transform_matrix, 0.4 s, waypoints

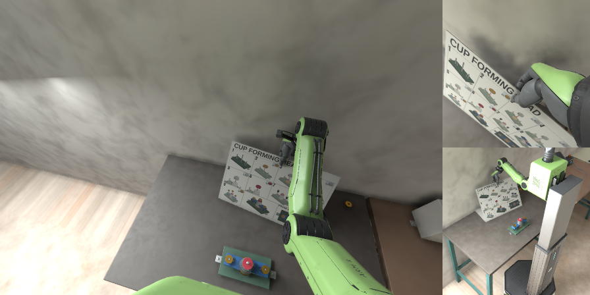R 587 -105 252, -34 8 -94, 94 2 -34, 0, tips 15 43 123, 19 55 124, 5 53 124, -10 43 55. Base. Camera 123 19 867, 60 15 -78, 25 -97 0
matrix: 0.011 0.939 -0.344 0.587 0.997 0.017 0.079 -0.105 0.080 -0.344 -0.936 0.252; gripper: 0.000; thumb: 0.015 0.043 0.123; index: 0.019 0.055 0.124; middle: 0.005 0.053 0.124; ring: -0.010 0.043 0.055
base: 0.000 0.000 0.000

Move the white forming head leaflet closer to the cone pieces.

matrix: 0.011 0.939 -0.345 0.587 0.997 0.017 0.079 -0.104 0.080 -0.344 -0.935 0.252; gripper: 0.003; thumb: 0.014 0.039 0.123; index: 0.019 0.059 0.124; middle: 0.005 0.057 0.125
